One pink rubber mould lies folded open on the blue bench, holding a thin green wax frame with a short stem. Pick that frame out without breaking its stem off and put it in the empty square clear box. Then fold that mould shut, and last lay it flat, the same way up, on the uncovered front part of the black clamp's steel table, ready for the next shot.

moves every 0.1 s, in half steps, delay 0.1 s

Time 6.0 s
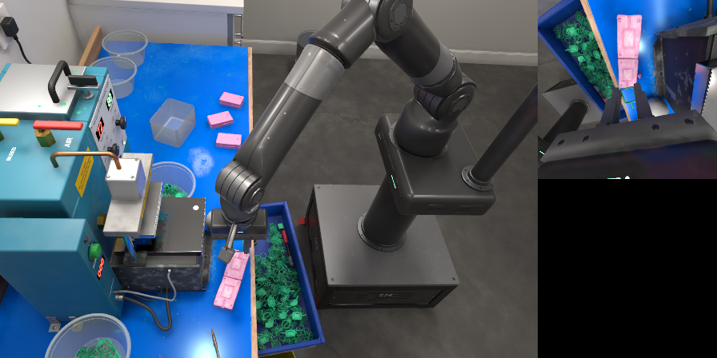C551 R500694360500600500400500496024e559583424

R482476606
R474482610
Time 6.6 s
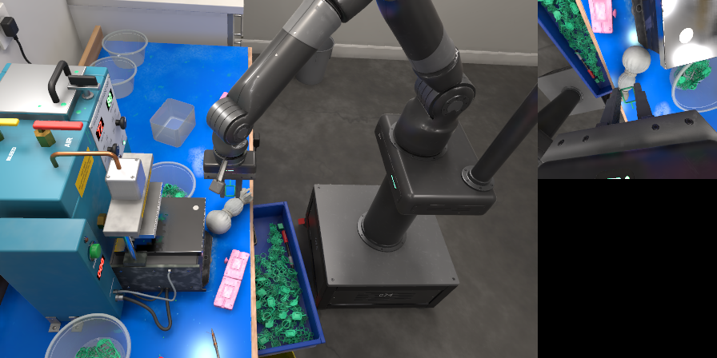C551 R493688390500600500400500496024e561576440

R447494601
R442496597
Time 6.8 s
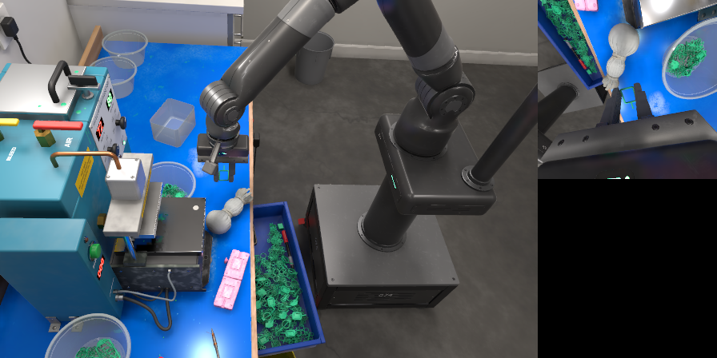C551 R488688401500600500400500496024e561576445

R438500596
R436504592
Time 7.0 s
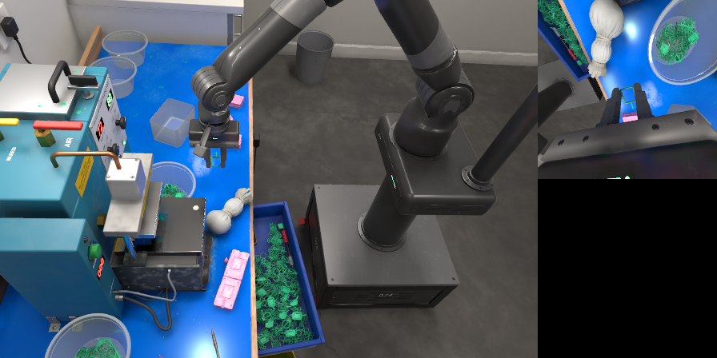C551 R482687411500600500400500496024e559577450

R432504591
R430504590
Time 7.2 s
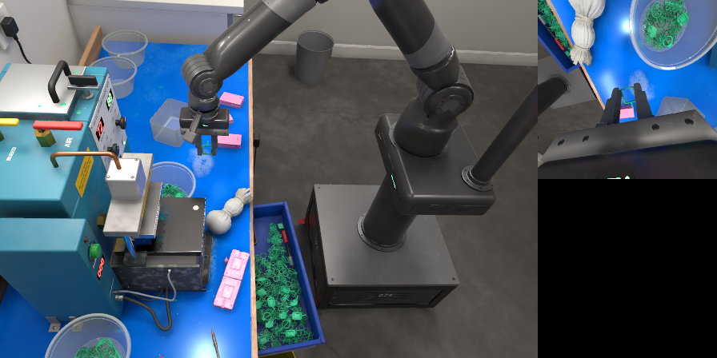C551 R476688421500600500400500496024e556579454

R430506590
R430506590
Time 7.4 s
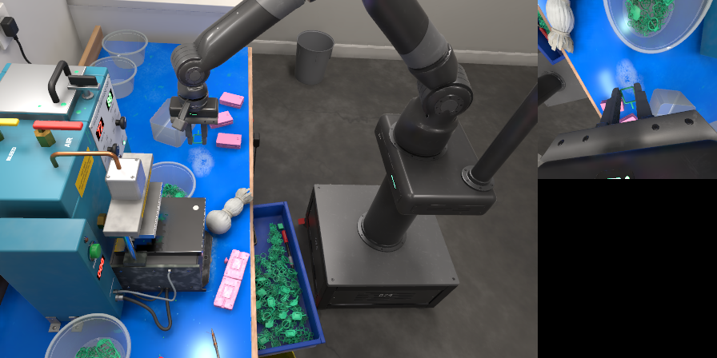C551 R467688432500600500400500496024e551585460

R429506589
R430504587
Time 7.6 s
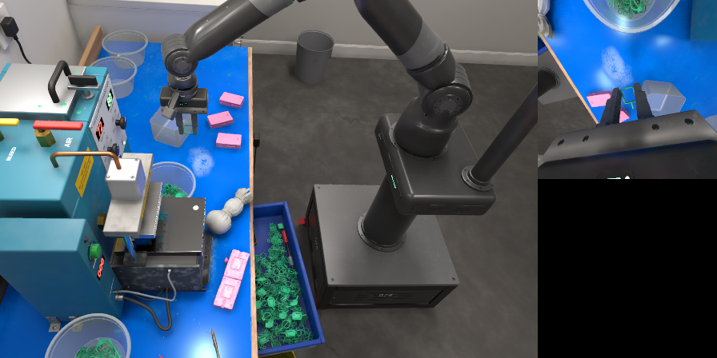C551 R461689439500600500400500496024e549587462

R435506584
R448504568
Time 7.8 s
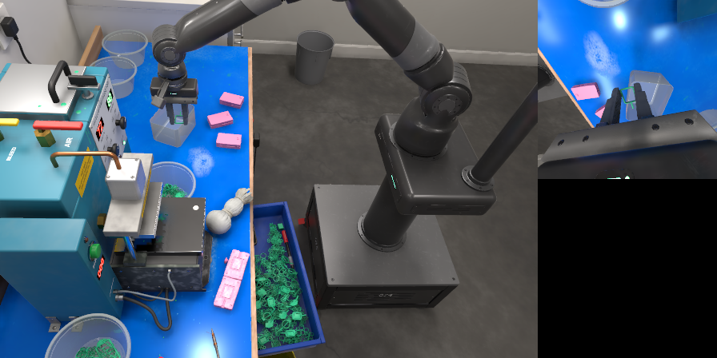C551 R454689448501600500400501495024e545592465

R462504547
R481500523
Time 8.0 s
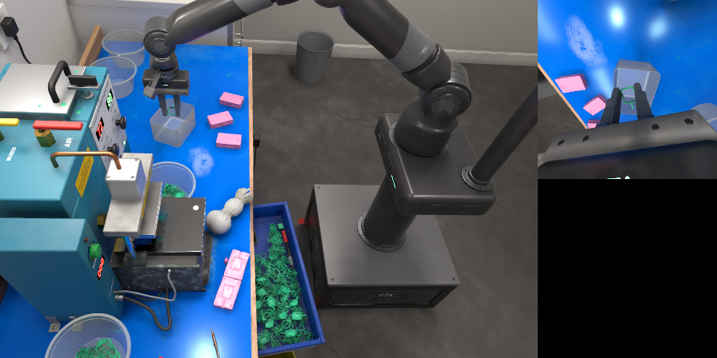C551 R448690456501600500400501496024e542597468

R492500509
hold
